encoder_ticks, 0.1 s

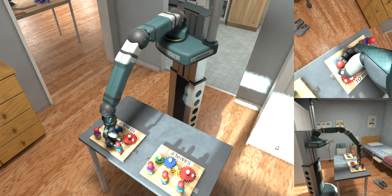R joints -19 80 61 39 75, 618 228 100, -33 50 -80, 45 -66 -60, 22, tips 9 27 123, 21 65 125, 3 64 125. Torso joints 858. Base. Camera 852 862 1020, -42 -61 -67, -82 57 -2
1835,2955,2742,2491,2897,22,9,27,123,21,65,125,3,64,125,858,0,0,2048

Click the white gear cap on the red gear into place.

1835,2951,2750,2489,2925,7,21,57,113,20,45,118,5,53,121,859,0,0,2048
